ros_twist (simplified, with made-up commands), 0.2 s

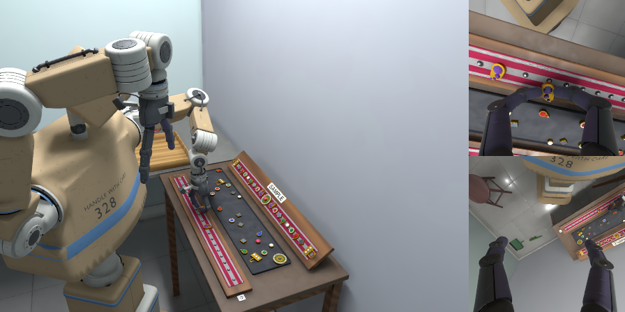R 279 -98 540, 0 0 -100, 0 100 0, 126, tips 0 -74 146, 0 74 147. L 212 373 41, 1 0 -100, -80 60 -1, 15, tips 0 18 130, 0 -14 131. Base. Camera 589 -758 947, -18 85 -49, 97 22 2

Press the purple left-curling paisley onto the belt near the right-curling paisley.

right_twist: {linear: {x: 0.004, y: -0.001, z: -0.001}, angular: {x: 0.00, y: 0.00, z: 0.00}}
right_gripper: {position: 0.126}
right_thumb: {thumb_x: 0.000, thumb_y: 0.000, thumb_z: 0.000}
right_index: {index_x: 0.000, index_y: 0.000, index_z: 0.000}
left_twist: {linear: {x: -0.017, y: 0.001, z: -0.010}, angular: {x: 0.00, y: -0.01, z: 0.14}}
left_gripper: {position: 0.001}
left_thumb: {thumb_x: 0.000, thumb_y: 0.000, thumb_z: 0.000}
left_index: {index_x: 0.000, index_y: 0.000, index_z: 0.000}
cmd_vel: {linear: {x: 0.000, y: 0.000}, angular: {z: 0.00}}
